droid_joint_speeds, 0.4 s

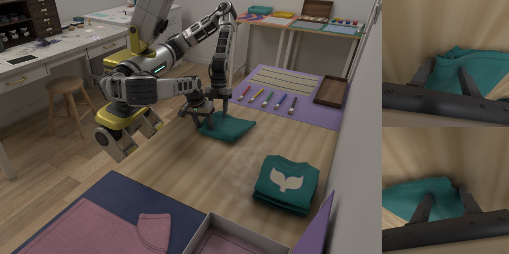R joints 114 32 -112 129 -92 58 10, 347 -42 25, 19 23 -95, -98 8 -17, 55. L joints 132 29 -133 127 -75 39 167, 359 67 25, 14 -26 -95, 98 -7 16, 55. Torso joints 240. Base. Camera 725 -919 660, -37 74 -56, 89 45 1

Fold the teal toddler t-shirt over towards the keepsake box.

[0.09, 0.02, 0.02, -0.02, 0.15, 0.03, -0.15, 0.50, 0.06, 0.07, 0.10, -0.01, 0.16, 0.15, -0.20, 0.50, 0.002, 0.000, 0.000, 0.000]
